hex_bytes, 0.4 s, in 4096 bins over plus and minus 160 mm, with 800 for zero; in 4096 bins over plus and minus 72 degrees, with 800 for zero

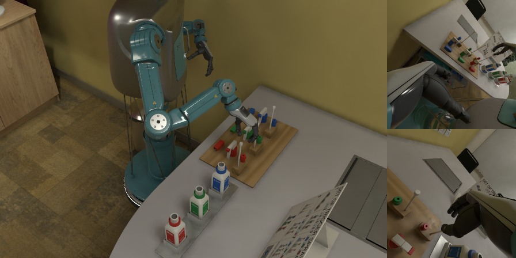R 194 1083 1097, -3 100 -4, 84 0 -54, 31, tips 15 24 124, 21 70 125, 4 71 126. L 18 1097 1598, -46 22 -86, -77 -58 27, 96, tips 15 12 123, 21 -106 124, 4 -106 125. Base. Camera 1281, -1 69 72, 100 1 0

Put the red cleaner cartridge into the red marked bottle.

8A480DBC48087EB865AC78008008008008008008007F37F2800800800800800800000800800800800800800800800800800800800
